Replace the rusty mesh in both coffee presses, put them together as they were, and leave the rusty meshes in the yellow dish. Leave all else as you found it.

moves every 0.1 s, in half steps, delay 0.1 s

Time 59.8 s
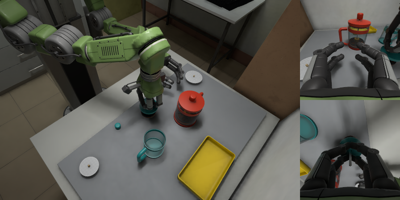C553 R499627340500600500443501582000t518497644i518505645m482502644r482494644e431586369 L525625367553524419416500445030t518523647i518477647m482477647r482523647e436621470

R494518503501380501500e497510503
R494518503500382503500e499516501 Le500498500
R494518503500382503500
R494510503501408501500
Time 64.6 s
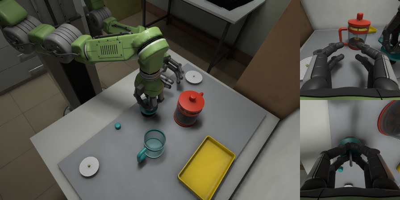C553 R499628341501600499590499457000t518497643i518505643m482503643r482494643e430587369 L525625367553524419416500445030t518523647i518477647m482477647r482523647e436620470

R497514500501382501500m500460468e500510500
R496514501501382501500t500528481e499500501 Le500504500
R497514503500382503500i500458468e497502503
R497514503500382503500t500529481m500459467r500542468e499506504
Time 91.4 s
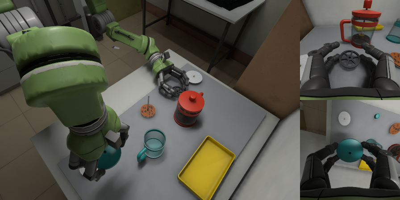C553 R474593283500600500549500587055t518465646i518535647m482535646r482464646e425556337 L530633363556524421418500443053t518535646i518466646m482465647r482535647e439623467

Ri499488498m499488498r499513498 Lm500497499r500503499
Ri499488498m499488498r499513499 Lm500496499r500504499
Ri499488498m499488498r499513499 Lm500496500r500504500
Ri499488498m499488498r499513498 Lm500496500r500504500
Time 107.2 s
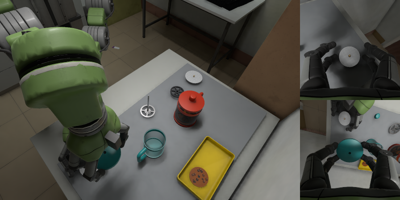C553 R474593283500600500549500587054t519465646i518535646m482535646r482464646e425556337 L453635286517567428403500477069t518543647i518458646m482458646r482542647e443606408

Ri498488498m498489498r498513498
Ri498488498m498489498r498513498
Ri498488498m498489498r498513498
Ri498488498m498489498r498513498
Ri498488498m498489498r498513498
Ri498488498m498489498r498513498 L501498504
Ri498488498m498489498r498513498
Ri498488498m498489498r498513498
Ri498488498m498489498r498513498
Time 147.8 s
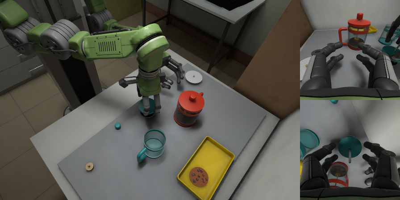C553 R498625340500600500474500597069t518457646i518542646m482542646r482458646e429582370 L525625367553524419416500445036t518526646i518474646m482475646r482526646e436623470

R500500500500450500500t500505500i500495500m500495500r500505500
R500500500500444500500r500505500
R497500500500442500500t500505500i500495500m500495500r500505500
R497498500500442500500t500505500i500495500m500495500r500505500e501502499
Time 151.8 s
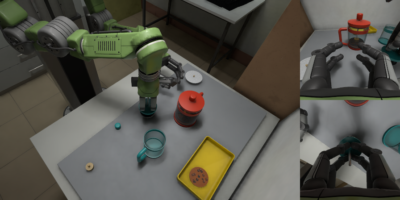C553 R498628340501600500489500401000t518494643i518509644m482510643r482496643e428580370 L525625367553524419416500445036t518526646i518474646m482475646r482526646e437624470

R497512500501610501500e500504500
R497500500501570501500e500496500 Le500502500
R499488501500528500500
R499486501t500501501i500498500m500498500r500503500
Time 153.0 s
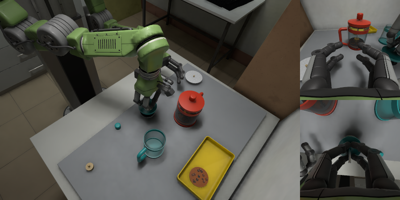C553 R498626340500600500443500418000t518495647i518509647m482509647r482495647e428578370 L525625366553524419416500445036t518526646i518474646m482475646r482526646e437623470

Rt500508496i500489495m500490495r500511495
R497498500500500500500t500505498i500494497m500495497r500507497
R497500500500480500500t500505498
R496500501500450500500m500495498
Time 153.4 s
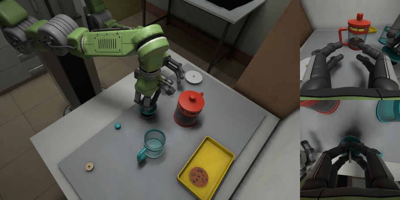C553 R498626340500600500446500416000t518495647i518507647m482508646r482496647e429578370 L525625367553524419416500445036t518526646i518474646m482475646r482526646e436623470

R496500501500422500500
R497500503500400500500
R499500501500390500500t500504498m500495498r500505498e507526496 Le501498499
R499500501500386500500
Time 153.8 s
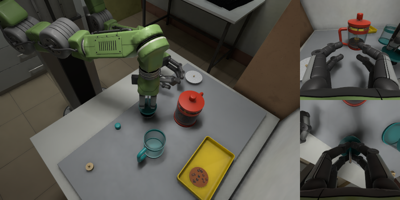C553 R498626341500600500507500400000t518495647i518507647m482508646r482496646e429581370 L525625367553524419416500445036t518526646i518474646m482475646r482526646e436623470

R497500500500384500500t500503498i500495497e504508496
R497498500500384500500
R497500500500386500500i500495498e503500497
R497500500500386500500e501496499 Le503506497
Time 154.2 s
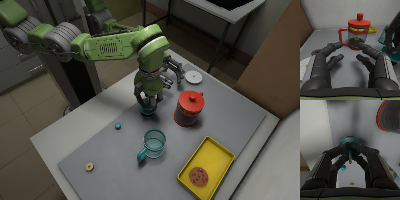C553 R498626341500600500587500451000t518495646i518507646m482508646r482496646e430584369 L525625367553524419416500445036t518526646i518474646m482475646r482526646e436622470

R497498500500386500500r500504498
R496500501500384500500i500495498m500496498e503500497
R499498501500384500500
R499498501500386500500e501498499 Le501500499
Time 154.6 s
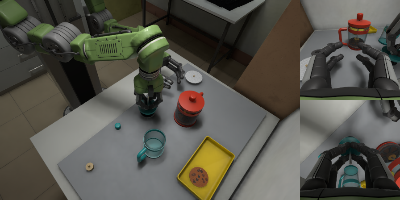C553 R498626341500600500594500535000t518495646i518508647m482508646r482496646e430585369 L525625367553524419416500445036t518526646i518474646m482475646r482526646e436622470

R497500500500386500500i500496498e503498497
R497498500500384500500t500503499e503500497
R497498500500384500500e503500497
R499498501500386500500e501500499
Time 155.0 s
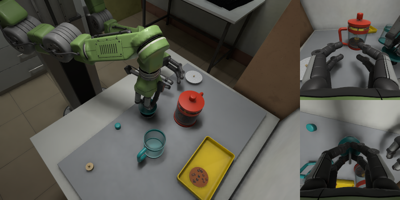C553 R498626341500600500533500594000t518495646i518508646m482509646r482496646e430585369 L525625367553524419416500445036t518526646i518474646m482475646r482526646e436623470

R499500501500386500500e501500499
R497500503500384500500t500502498e501500499
R496500501499384499500e500500500
R497500500499386499500
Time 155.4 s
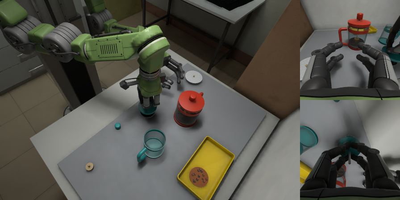C553 R498626341500600500458500591000t518495646i518508646m482509646r482496646e430584369 L525625367553524419416500445036t518526646i518474646m482475646r482526646e436623470

R497498500500384500500e501500499 Le501502499
R497498500500384500500e501496499
R499498501500386500500r500503498
R497500500500386500500m500496498
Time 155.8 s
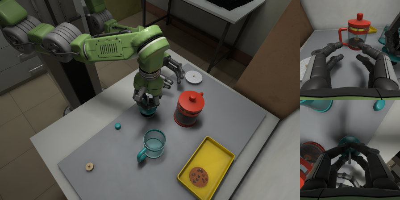C553 R498626341500600500401500516000t518495646i518507646m482509646r482496646e430585369 L525625367553524419416500445036t518526646i518474646m482475646r482526646e437624470

R497506500500414500500
R496520501500462500500
R496520501500522500500
R496520501500578500500t500510496i500487494m500487494r500513494
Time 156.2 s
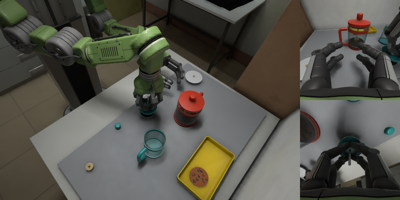C553 R498627341500600500402500480000t518495645i518507646m482508645r482496645e431588369 L525625367553524419416500445036t518526646i518474646m482475646r482526646e436623470

R496520501501608501500t500522488i500470482m500470482r500530481
R496520501501618501500t500532478i500458466m500457467r500542465
R496518501501618501500t500531478i500457466m500458467
R496518501501618501500m500458467r500541465
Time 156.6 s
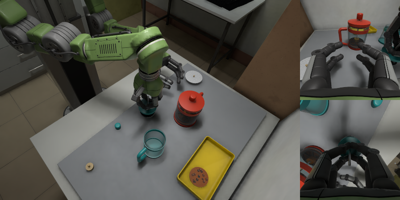C553 R498627341501600499416501554000t518497645i518506645m482507644r482498644e429585369 L525625367553524419416500445036t518526646i518474646m482475646r482526646e437624470

R496518501501618501500
R496518501501618501500e496496499
R496518501503618500500t500531478m500457467r500542465
R494518500503620500500e494500500
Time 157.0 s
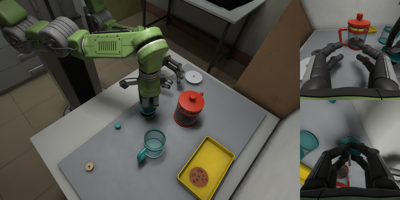C553 R498627341500600499488501599000t518497645i518506645m482507644r482498644e429580370 L525625367553524419416500445036t518526646i518474646m482475646r482526646e437624470

R494518500501620501500e497508500
R496518501501618501500e500510500
R496518501501618501500e499508501
R494518500501618501500e499510501
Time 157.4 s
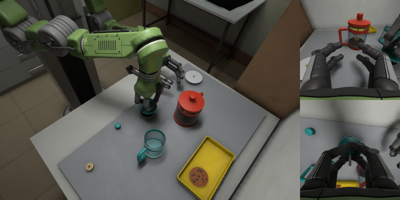C553 R498627341500600500569500573000t518498645i518506645m482507645r482498645e428579370 L525625367553524419416500445036t518526646i518474646m482475646r482526646e437624470

R494518500500618500500e497510503
R496518501500618500500e497510503
R496518501501618501500e499510501
R494518500501618501500e500510500
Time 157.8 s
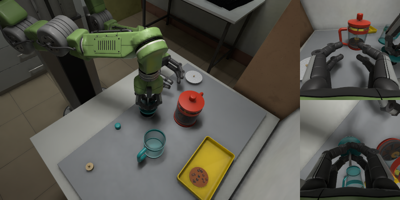C553 R498628341501600500600499494000t518498645i518506645m482507645r482498645e428579370 L525625367553524419416500445036t518526646i518474646m482475646r482526646e437624470

R494518500501618501500e499508501
R496518501501618501500e499508501
R496518501501620501500e499510501
R494518503501620501500e499508501
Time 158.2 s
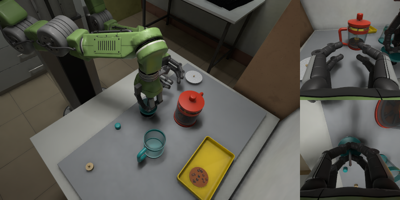C553 R498628340501600500559499420000t518498645i518506645m482507645r482498645e428580370 L525625367553524419416500445036t518526646i518474646m482475646r482526646e437624470

R496518501501618501500e499508501
R496518501501618501500e500510500
R494518503501618501500e500508500
R496518501501618501500e500506500
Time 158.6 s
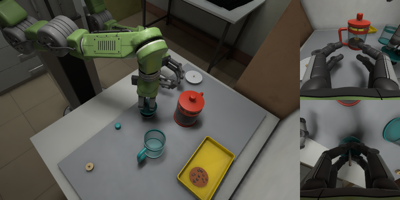C553 R498628340501600499476500403000t518498645i518506645m482507645r482498645e428580370 L525625367553524419416500445036t518526646i518474646m482475646r482526646e437624470

R496508501501588501500
R496494501501540501500
R497488503
R499488501500504500500
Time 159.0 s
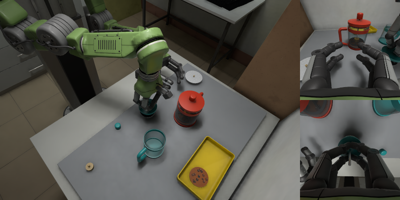C553 R498627340500600500433500426000t518498645i518507645m482507645r482498645e428578370 L525625366553524419416500445036t518526646i518474646m482475646r482526646e437624470

Ri500456465
hold
hold
R497500500500470500500
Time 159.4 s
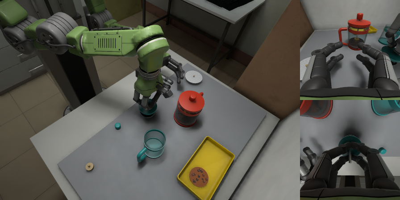C553 R498626341500600500432500427000t518498645i518507645m482507645r482498645e428577370 L525625367553524419416500445036t518526646i518474646m482475646r482526646e436624470

R497500500500422500500e504522499 Le501498499
R499500501500394500500t500525484i500463474m500464475r500535473
R499500501500386500500t500518489i500471482m500472483r500528482
R497498500500384500500t500512493i500480489m500481490r500519489e507526496 Le501498499
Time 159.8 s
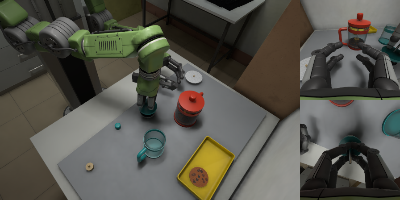C553 R498626341500600500496500400000t518497645i518507645m482507645r482497645e429581370 L525625366553524419416500445036t518526646i518474646m482475646r482526646e437623470

R497500500500384500500t500505497i500489495m500491495r500509495
R497500500500386500500t500499499i500498499m500499499r500501499e503508497
R497498500500386500500i500499499m500499499r500501499
R497498500500386500500m500499499r500501499e501500499
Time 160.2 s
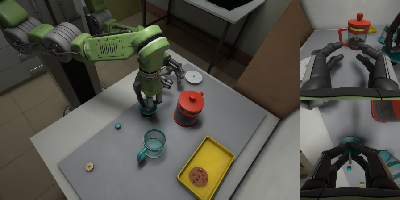C553 R498626341500600500566500425000t518494645i518507646m482508645r482496646e430584369 L525625367553524419416500445036t518526646i518474646m482475646r482526646e436623470

R497500500500386500500e500494500 Le503506497
R499500501500384500500i500498500
R499500501500384500500t500495501i500504502m500504501r500496501e503502497
R499498501500386500500t500497501i500501501m500502501r500497501
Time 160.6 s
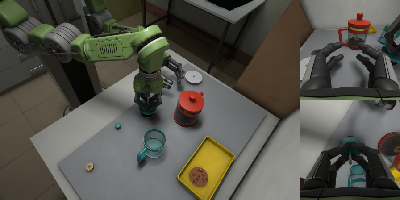C553 R498626341500600500600500503000t518494645i518508646m482509645r482495645e430585369 L525625367553524419416500445036t518526646i518474646m482475646r482526646e436623470

R496500501500386500500t500499501i500499501e501498499 Le501500499
R496500501500384500500t500500501r500500501e501496499
R497498500500384500500t500501500i500497500m500498500e503498497
R497500500500386500500t500502500r500502500e503502497
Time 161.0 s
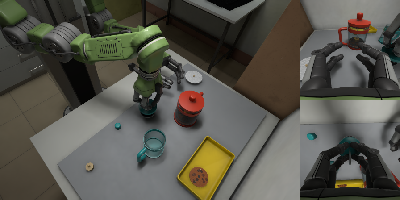C553 R498626341500600500562500579000t518491646i518508647m482511646r482493647e429585369 L525625367553524419416500445036t518526646i518474646m482475646r482526646e436623470

R497498500500386500500t500503500i500498500m500502500e503502497
R499498501500384500500i500498500e503500497
R499498501500384500500t500511494i500480489m500482491r500519490e501498499
R499500501499386499500t500523485i500464475m500464478r500535476e501498499
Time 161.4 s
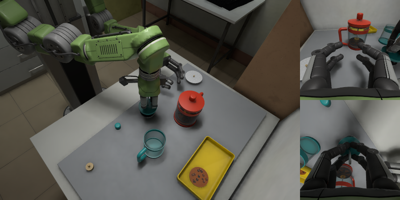C553 R498626341500600500469500595000t518494646i518506647m482509645r482497645e430585369 L525625367553524419416500445036t518526646i518474646m482475646r482526646e436623470

R497500500499384499500t500525483i500462472m500463476r500535474
R496500501500384500500t500518489i500472481m500473484r500526482e500502500 Le501502499
R497498500500386500500t500510494i500481489m500483491r500517490e501496499
R499498501500386500500t500503498i500490495m500493497r500507496
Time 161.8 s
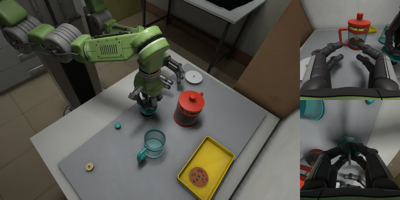C553 R498626341500600500407500537000t518495645i518504646m482507645r482497645e430585369 L525625367553524419416500445036t518526646i518474646m482475646r482526646e437624470

R497500500500386500500t500498500i500499499m500501500r500499500
R497506500499414499500t500498499r500499499
R496520501499462499500t500499499
R496520501500522500500
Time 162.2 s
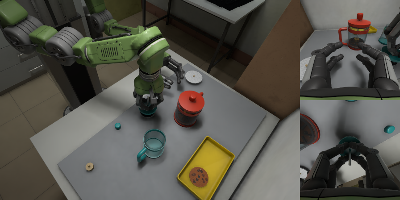C553 R498627340500600500402500478000t518491645i518505645m482509645r482495645e430588369 L525625367553524419416500445036t518526646i518474646m482475646r482526646e437624470

R496518501501578501500t500501500
R496518501501608501500t500515493i500481489m500481490r500520489
R496518501501618501500t500526485i500466475m500465477r500535475
R496516501501618501500t500531480i500460467m500460469r500540467
